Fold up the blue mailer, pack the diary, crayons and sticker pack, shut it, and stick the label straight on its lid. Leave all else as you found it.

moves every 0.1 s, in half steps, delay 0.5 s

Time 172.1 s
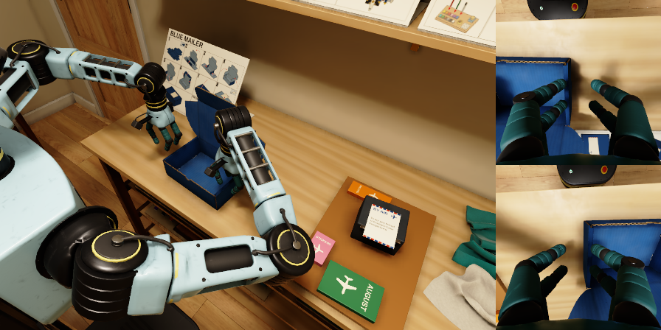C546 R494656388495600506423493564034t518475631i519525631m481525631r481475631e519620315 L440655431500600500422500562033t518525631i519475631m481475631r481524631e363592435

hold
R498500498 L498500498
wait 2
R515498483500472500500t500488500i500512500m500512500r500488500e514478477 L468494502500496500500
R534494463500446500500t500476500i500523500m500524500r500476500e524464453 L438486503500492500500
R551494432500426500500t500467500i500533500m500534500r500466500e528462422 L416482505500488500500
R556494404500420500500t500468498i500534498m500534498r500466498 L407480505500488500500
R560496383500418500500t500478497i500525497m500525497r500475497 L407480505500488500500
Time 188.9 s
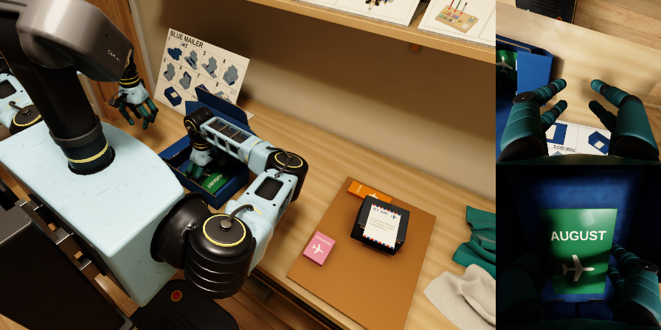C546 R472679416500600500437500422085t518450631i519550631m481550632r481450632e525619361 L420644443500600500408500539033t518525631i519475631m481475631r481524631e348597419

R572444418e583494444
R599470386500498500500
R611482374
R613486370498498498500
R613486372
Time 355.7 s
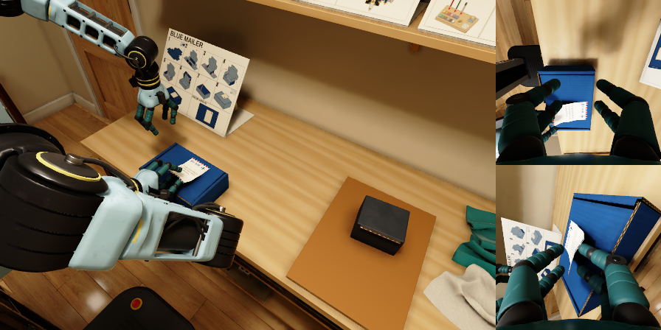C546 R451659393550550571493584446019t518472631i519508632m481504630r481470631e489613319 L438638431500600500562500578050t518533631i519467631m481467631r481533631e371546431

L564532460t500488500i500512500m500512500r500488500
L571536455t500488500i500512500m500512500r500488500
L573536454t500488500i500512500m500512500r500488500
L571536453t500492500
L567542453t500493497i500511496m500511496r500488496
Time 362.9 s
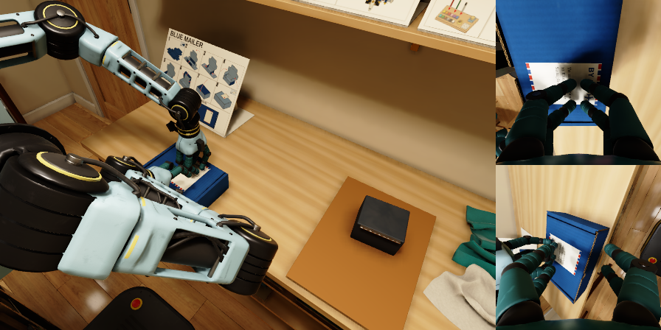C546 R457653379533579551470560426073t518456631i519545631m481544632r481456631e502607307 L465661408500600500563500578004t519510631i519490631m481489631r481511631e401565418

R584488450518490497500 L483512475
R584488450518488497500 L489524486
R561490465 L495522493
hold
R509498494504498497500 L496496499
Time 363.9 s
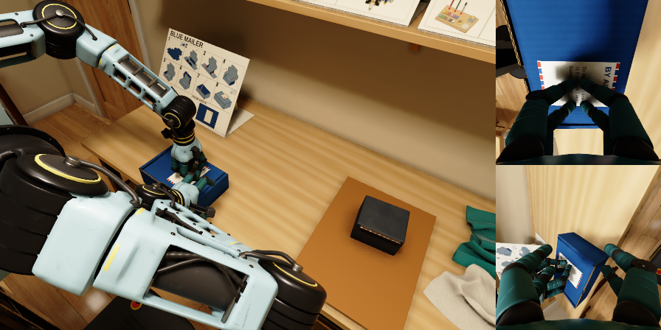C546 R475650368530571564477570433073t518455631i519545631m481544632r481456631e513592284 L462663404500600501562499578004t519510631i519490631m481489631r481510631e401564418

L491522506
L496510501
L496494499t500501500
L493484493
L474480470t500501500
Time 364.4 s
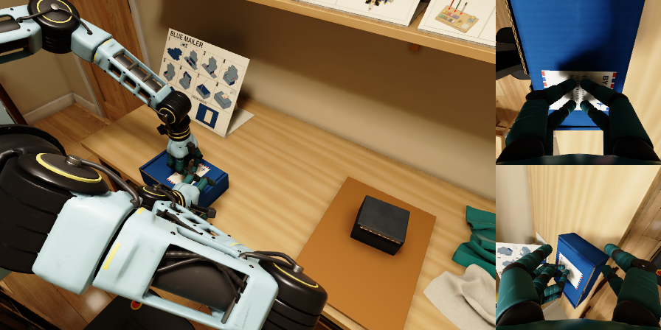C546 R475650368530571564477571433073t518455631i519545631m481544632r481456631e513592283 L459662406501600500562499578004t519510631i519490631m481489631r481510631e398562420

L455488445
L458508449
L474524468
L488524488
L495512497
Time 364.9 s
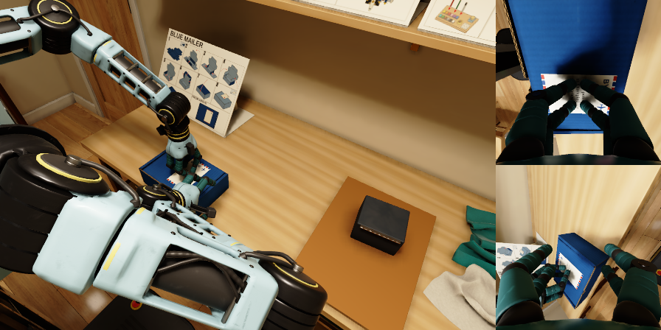C546 R475650369530571564477570433073t518455631i519545631m481544632r481456631e513592284 L458662406500600500562499578004t518510631i519490631m481489631r481510631e397563421

L496494499
L499480496
L512478488
L523486480
L521508480
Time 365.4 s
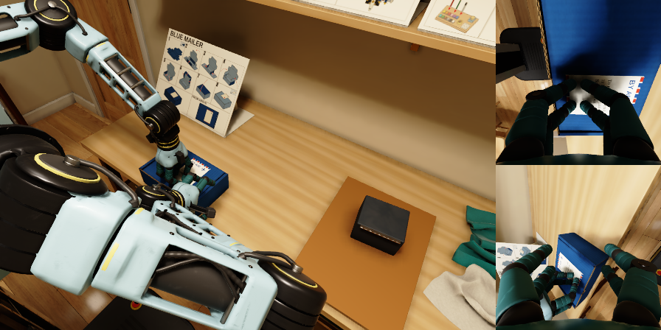C546 R475650368530571564477571433073t518455631i519545631m481544632r481456631e513592284 L452663399501600501562499578004t519510631i519490631m481490631r481510631e396561421

L514524487
L503524493
L500512498
L496494499
L498480498
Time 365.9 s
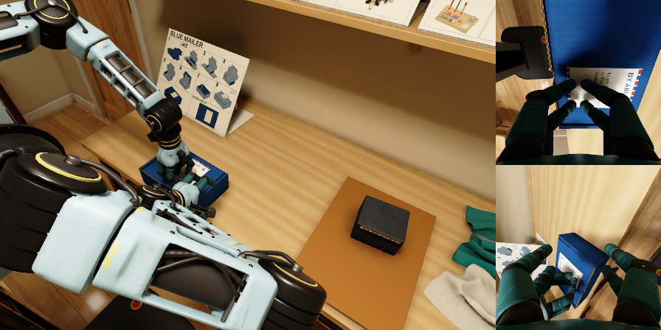C546 R475650369530571564477571433073t518455631i519545631m481544632r481456631e513592284 L455661397500600500562500578005t518511631i519490631m481490631r481510631e397560421

L498478498
hold
hold
hold
hold
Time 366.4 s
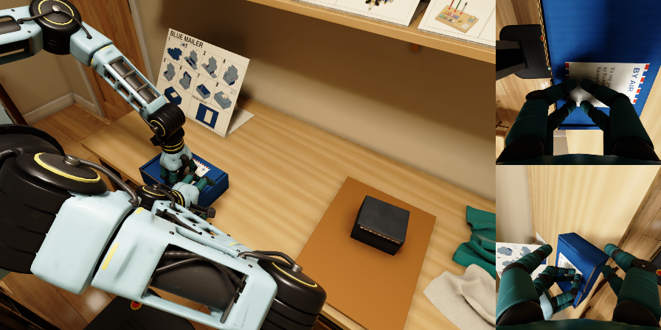C546 R475650369530571564477571433073t518455631i519545631m481544632r481456631e513592284 L456663396500600500562499578004t519510631i519490631m481490631r481510631e399562419

hold
hold
R496498499 L496500501
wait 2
R496498501
hold
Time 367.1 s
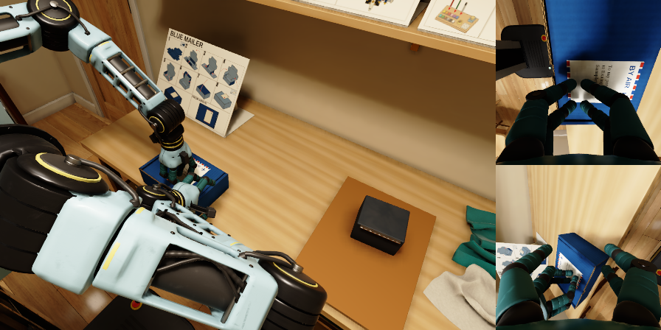C546 R475650369530571564477571433073t518455631i519545631m481544632r481456631e513592284 L456661396500600500562500578005t519511631i519490631m481490631r481510631e399561420

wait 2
L478462524t500512500i500488500m500488500r500512500e478468514
L458426550t500524500i500476500m500476500r500524500
L439410576t500525500i500474500m500474500r500526500
L425416589
L416426599
L413432601
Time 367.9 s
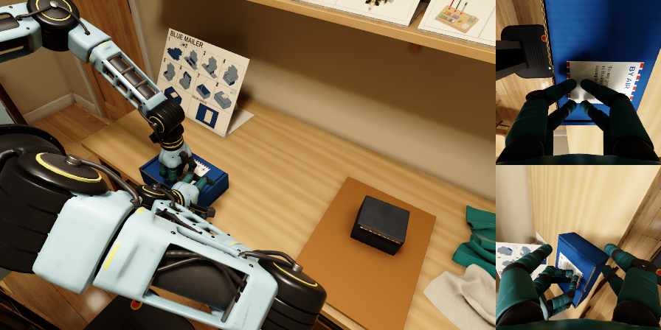C546 R475650369530571564477571433073t518455631i519545631m481544632r481456631e513592284 L456661396500600500562500578005t519511631i519489631m481489631r481511631e398561420

L411434602e379478526
L416440597e383488517
L438456570e416496509
Le458500504
hold
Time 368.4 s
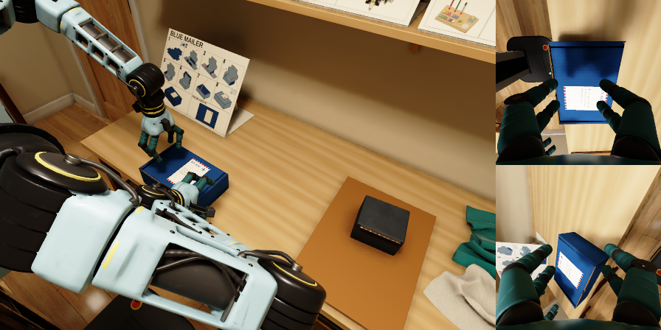C546 R475650369530571564477571433073t518455631i519545631m481544632r481456631e513592284 L443644413501600500562499578059t519538631i519463631m481463631r481537631e382549428

hold
hold
hold
hold
R526492495
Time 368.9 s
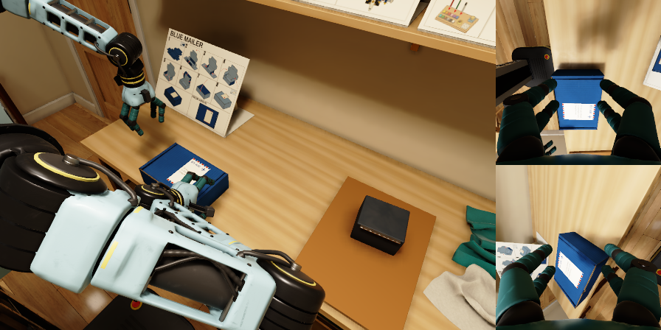C546 R475649369530571564478571433073t518455631i519545631m481544632r481456631e513592284 L430635428501600500562499578060t519538631i519462631m481462631r481538631e361545432

R556484494
R580476492
R588474490
R588472490
R582474491
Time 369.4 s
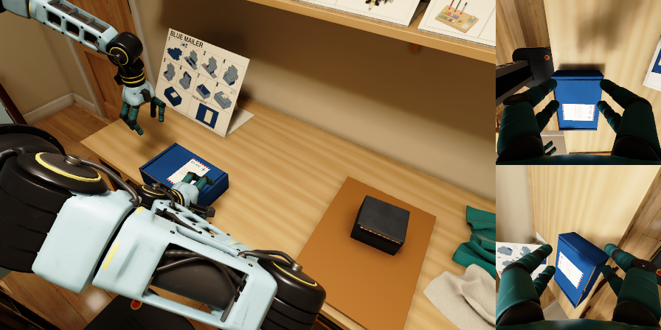C546 R475650369530571564477571433073t518455631i519545631m481544632r481456631e513592284 L430635429500600500562500578060t519538631i519462631m481462631r481538631e361545432

R558480494
R532490496
hold
R502498500
hold
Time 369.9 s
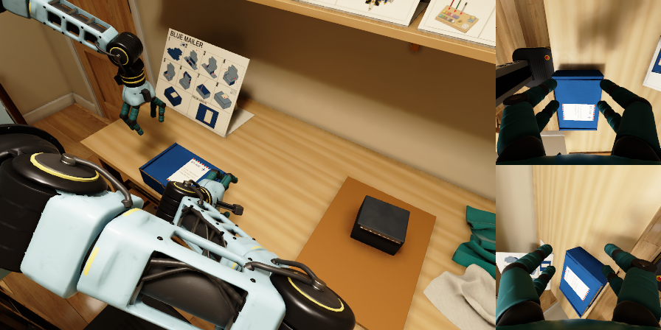C546 R490646367530571564477570433073t518455631i519545631m481544632r481456631e515580274 L430635428500600500562500578060t519538631i519462631m481462631r481538631e361545432

hold
hold
hold
hold
hold
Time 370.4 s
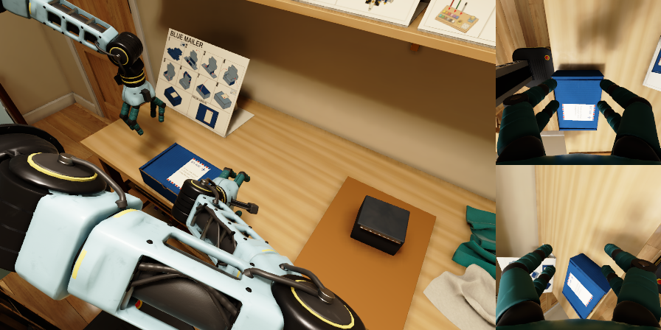C546 R497643367530571564477570433073t518455631i519545631m481544632r481456631e515575270 L430635429500600500562500578060t519538631i519462631m481462631r481538631e361545432

hold
hold
hold
hold
hold
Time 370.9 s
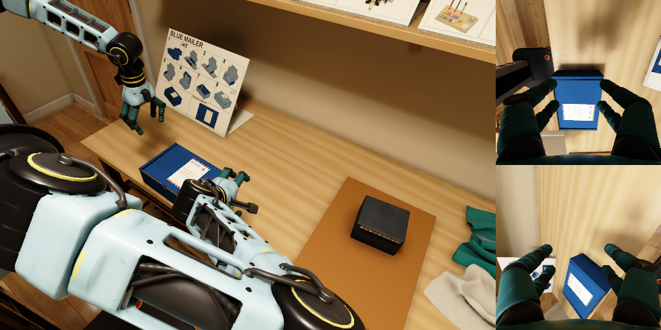C546 R497643367530571564477571433073t518455631i519545631m481544632r481456631e515575270 L430635428500600500562500578060t519538631i519462631m481462631r481538631e361545432

done
